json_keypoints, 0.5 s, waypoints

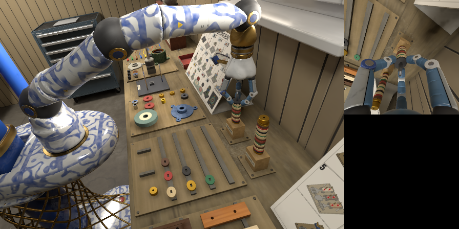R 663 -98 142, -2 -1 -100, 100 1 -2, 26, tips 0 -22 146, 18 10 146, -18 10 146. Base. Camera 393 -598 532, 8 79 -61, 97 -21 -14
{"arm": {"points": [665.7, -97.1, 261.8, 640.1, -98.1, 142.4, 686.0, -97.5, 141.3], "thumb": [0.0, -22.1, 145.8], "index": [17.5, 9.8, 145.9], "middle": [-18.1, 10.2, 146.2]}, "base": [0.0, 0.0, 0.000]}

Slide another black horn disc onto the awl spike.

{"arm": {"points": [608.5, -109.0, 268.7, 574.9, -110.1, 149.5, 636.6, -109.3, 148.1], "thumb": [0.0, -31.9, 145.9], "index": [27.2, 15.7, 145.8], "middle": [-27.4, 15.9, 146.0]}, "base": [0.1, 0.0, 0.000]}
